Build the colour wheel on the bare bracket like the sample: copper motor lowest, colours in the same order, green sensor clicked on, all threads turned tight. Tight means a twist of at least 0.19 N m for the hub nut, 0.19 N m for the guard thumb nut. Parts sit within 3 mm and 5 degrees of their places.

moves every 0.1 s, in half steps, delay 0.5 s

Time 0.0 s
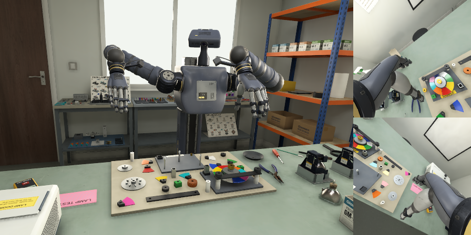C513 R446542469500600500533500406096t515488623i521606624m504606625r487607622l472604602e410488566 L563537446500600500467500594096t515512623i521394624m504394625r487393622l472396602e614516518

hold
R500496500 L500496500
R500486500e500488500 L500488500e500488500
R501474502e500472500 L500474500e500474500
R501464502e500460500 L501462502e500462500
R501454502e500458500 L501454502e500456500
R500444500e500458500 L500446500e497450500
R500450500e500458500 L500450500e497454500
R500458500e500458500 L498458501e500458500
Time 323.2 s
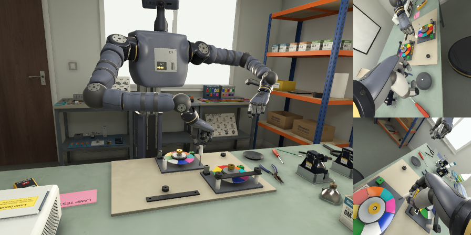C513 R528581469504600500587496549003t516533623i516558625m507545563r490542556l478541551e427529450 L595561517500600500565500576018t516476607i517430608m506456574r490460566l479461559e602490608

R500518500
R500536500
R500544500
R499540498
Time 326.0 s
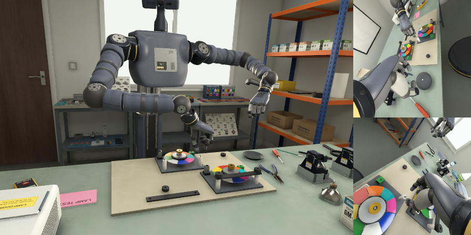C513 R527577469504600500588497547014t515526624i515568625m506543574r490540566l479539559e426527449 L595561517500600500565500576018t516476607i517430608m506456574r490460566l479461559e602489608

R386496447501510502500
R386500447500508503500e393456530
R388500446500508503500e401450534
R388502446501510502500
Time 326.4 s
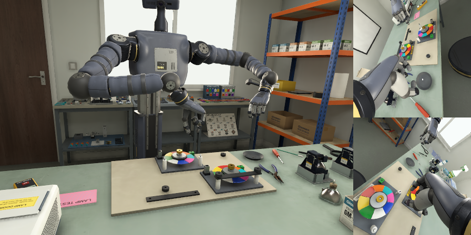C513 R512561461504600499591497541014t515526624i515568625m506543574r490540566l479539559e410518447 L596561517500600500565500576018t516476607i517430608m506456574r490460566l479461559e602489608

R388502446501510502500
R386500447500510503500
R388500446500508503500
R389500448501508502500
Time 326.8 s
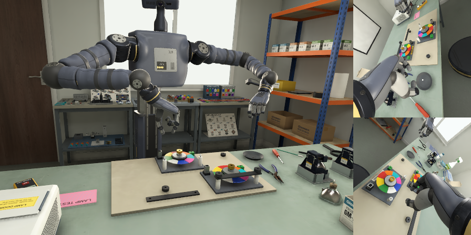C513 R487560450503600499594498535014t515526624i515568625m506543574r490540566l479539559e386509453 L595561517500600500565500576018t516476607i517430608m506456574r490460566l479461559e602489608

R388500446501508502500
R388500446501508502500
R388500446501508502500
R386500447500508503500
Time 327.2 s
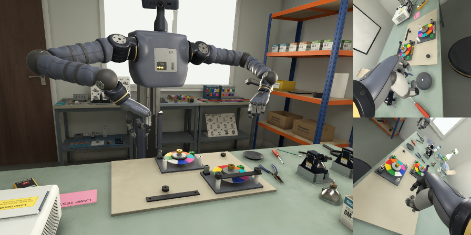C513 R465560440502600499596499528014t515526624i515568625m506543574r490540566l479539559e373501461 L595561517500600500565500576018t516476607i517430608m506456574r490460566l479461559e602490608

R387500449500506503500
R394500451500506503500
R404500454
R427500465500502500500
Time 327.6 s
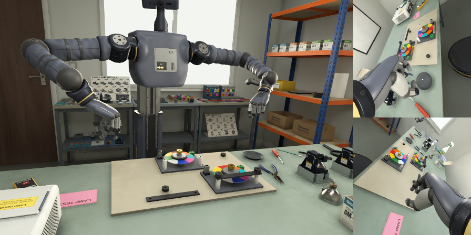C513 R438560426501600500598499521014t515526624i515568625m506543574r490540566l479539559e362489471 L595561517500600500565500576018t516476607i517430608m506456574r490460566l479461559e602490608

R452500476500502500500
R476502488
R493500498
hold
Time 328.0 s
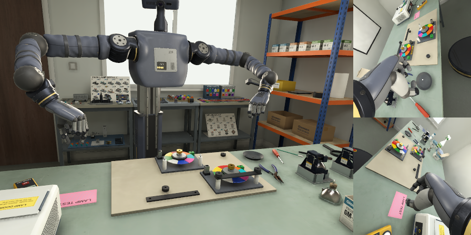C513 R417560417500600500599500517014t515526624i515568625m506543574r490540566l479539559e360486474 L595561517500600500565500576018t516476607i517430608m506456574r490460566l479461559e602490608

hold
R500500500
L499502498
L495506494501498502500
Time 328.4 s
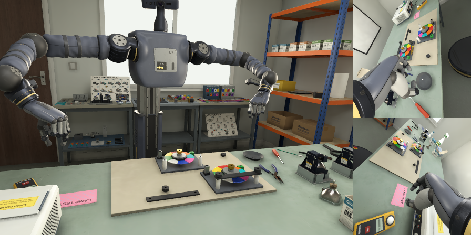C513 R408560412500600500599500516014t515526624i515568625m506543574r490540566l479539559e360486474 L595561517500600500565500576018t516476607i517430608m506456574r490460566l479461559e602490608

L490510487501494504500
L487516480503492508500
L481522471504490509500
L474526465504488509500
L468528457506486511500
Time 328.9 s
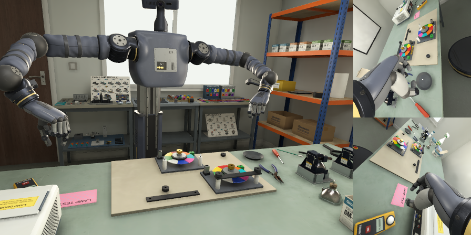C513 R408560413500600500599500516014t515526624i515568625m506543574r490540566l479539559e360486474 L595561517500600500565500576018t516476607i517430608m506456574r490460566l479461559e602490608

L461530447507484512500
L453532440508484514500
L443534433509482516500
L435534426509480518500
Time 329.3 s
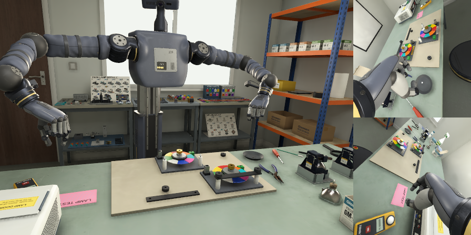C513 R408560413500600500599500516014t515526624i515568625m506543574r490540566l479539559e360486474 L592564513495600502561501579018t516476607i517430608m506456574r490460566l479461559e603495604

L425530419509478518500
L414526414510476520500e476568423
L406520410510476520500e468570419
L397514407510476520500e461566414
